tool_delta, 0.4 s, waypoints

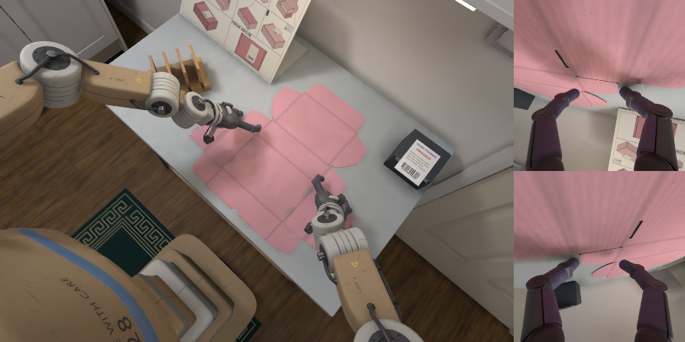R 237 805 240, 27 74 62, -75 -24 62, 62, tips 0 -40 146, 0 39 146. L 5 806 451, 59 74 32, -68 24 69, 62, tips 0 39 146, 0 -39 147. Base. Camera 1670, 4 94 34, 100 -4 0

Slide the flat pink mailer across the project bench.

R538506478500509499501t500500500i500500500 L538494478500508500501t500500500i500500500
